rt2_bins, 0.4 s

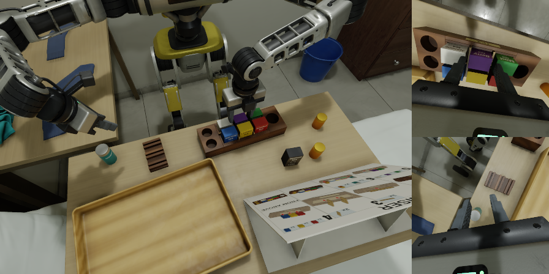R 405 -284 978, -29 32 -91, 75 67 0, 37. L 396 91 870, -1 0 -100, -11 99 0, 56. Base. Camera 805 -78 1471, -51 7 -86, 21 98 -5

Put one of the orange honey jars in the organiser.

0 128 128 128 128 128 128 169 129 133 133 128 125 128 136 128 128 128
